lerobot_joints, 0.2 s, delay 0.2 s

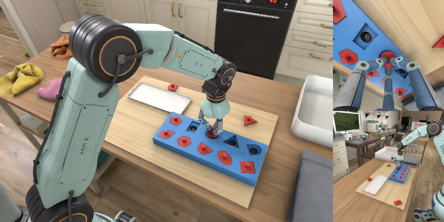R joints 22 20 99 5 50 49, 443 -183 879, 1 -1 -100, 27 -96 1, 9, tips 0 -12 146, 10 6 146, -11 6 146. Torso joints 172. Base. Camera -78 -353 1526, 57 40 -71, 50 -86 -8
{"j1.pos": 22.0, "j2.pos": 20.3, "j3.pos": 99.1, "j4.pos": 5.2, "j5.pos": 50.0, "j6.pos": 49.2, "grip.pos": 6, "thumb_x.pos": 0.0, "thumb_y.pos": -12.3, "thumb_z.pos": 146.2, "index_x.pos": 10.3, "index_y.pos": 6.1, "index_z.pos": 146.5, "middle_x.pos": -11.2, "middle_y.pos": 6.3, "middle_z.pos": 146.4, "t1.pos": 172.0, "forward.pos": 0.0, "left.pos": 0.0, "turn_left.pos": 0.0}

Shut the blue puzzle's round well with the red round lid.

{"j1.pos": 21.9, "j2.pos": 20.5, "j3.pos": 99.7, "j4.pos": 5.3, "j5.pos": 49.4, "j6.pos": 49.1, "grip.pos": 0, "thumb_x.pos": 0.0, "thumb_y.pos": -7.4, "thumb_z.pos": 143.8, "index_x.pos": 4.1, "index_y.pos": 2.7, "index_z.pos": 143.1, "middle_x.pos": -4.7, "middle_y.pos": 2.8, "middle_z.pos": 142.9, "t1.pos": 172.0, "forward.pos": -0.1, "left.pos": -0.1, "turn_left.pos": 0.0}
